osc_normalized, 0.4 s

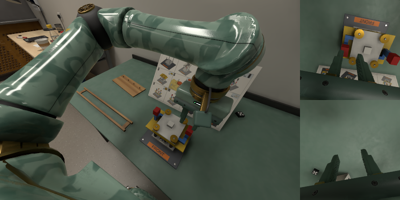R 442 -331 179, 0 3 -100, -98 21 0, 49. L 386 11 178, 0 0 -100, 19 98 0, 29. Base. Head 29 46. Camera 185 37 446, 61 33 -72, 48 -88 0

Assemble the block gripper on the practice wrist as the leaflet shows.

[0.534, 0.210, -0.171, 0.052, -0.026, -0.385, 0.11, -0.007, 0.572, 0.079, -0.002, 0.001, -0.425, 0.47, 0.000, 0.000, 0.000, 0.000, 0.000]
